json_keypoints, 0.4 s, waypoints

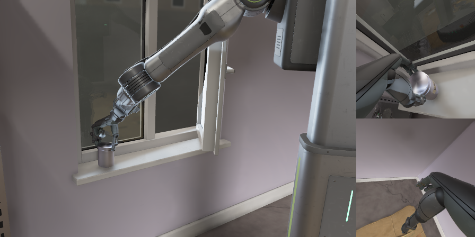R 687 -491 515, -1 0 -100, 100 0 -1, 114, tips 18 -13 147, 25 124 148, 5 125 149, -15 125 145, -33 123 122. L 374 845 97, -1 7 -100, -34 -94 -7, 68, tips 18 -11 148, 29 -97 149, 8 -96 148, -12 -51 67, -26 -49 61. Camera -957 330 635, 95 14 -28, 15 -99 4
{"right": {"points": [688.1, -491.1, 635.1, 620.3, -491.5, 515.4, 754.5, -491.3, 514.7], "thumb": [17.7, -12.6, 147.0], "index": [25.1, 124.1, 148.4], "middle": [4.7, 124.6, 149.1], "ring": [-14.9, 125.1, 144.7], "little": [-33.4, 123.0, 122.4]}, "left": {"points": [374.6, 836.4, 216.8, 358.8, 803.9, 94.2, 389.1, 886.1, 100.0], "thumb": [18.0, -11.3, 147.7], "index": [28.9, -97.3, 149.1], "middle": [7.6, -96.5, 148.2], "ring": [-11.8, -50.9, 67.0], "little": [-26.0, -49.5, 60.8]}}

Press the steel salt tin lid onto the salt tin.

{"right": {"points": [687.9, -491.1, 635.1, 620.2, -491.4, 515.5, 754.4, -491.1, 514.8]}, "left": {"points": [370.9, 847.0, 201.8, 361.0, 811.8, 81.8, 386.1, 880.3, 81.9], "thumb": [21.3, -50.9, 140.0], "index": [26.4, -77.6, 147.0], "middle": [7.5, -79.5, 144.6], "ring": [-12.0, -51.2, 66.8], "little": [-25.4, -49.1, 61.1]}}
